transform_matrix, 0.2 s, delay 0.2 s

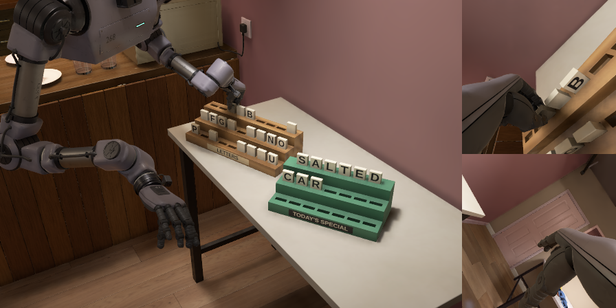R 422 -327 214, 38 -48 -79, 86 -13 49, 96, tips 15 -12 123, 26 105 124, 5 106 125, -16 106 122, -40 102 103. L 115 488 133, -33 12 -94, -20 -98 -5, 9, tips 15 -34 125, 21 -58 126, 5 -59 126, -11 -40 66, -27 -38 59. Base. Camera 975 -1012 965, -43 74 -52, 87 48 -4
right matrix: 0.339 0.860 0.382 0.422 0.868 -0.129 -0.480 -0.327 -0.363 0.494 -0.790 0.214; gripper: 0.096; thumb: 0.015 -0.012 0.123; index: 0.026 0.105 0.124; middle: 0.005 0.106 0.125; ring: -0.016 0.106 0.122; little: -0.040 0.102 0.103
left matrix: 0.925 -0.197 -0.326 0.115 -0.168 -0.979 0.115 0.488 -0.342 -0.052 -0.938 0.133; gripper: 0.009; thumb: 0.015 -0.034 0.125; index: 0.021 -0.058 0.126; middle: 0.005 -0.059 0.126; ring: -0.011 -0.040 0.066; little: -0.027 -0.038 0.059
base: 0.000 0.000 0.000

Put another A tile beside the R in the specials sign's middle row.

left matrix: 0.925 -0.197 -0.326 0.115 -0.168 -0.979 0.115 0.488 -0.342 -0.052 -0.938 0.136; gripper: 0.000; thumb: 0.016 -0.046 0.121; index: 0.021 -0.053 0.124; middle: 0.005 -0.056 0.124; ring: -0.011 -0.040 0.063; little: -0.027 -0.038 0.057
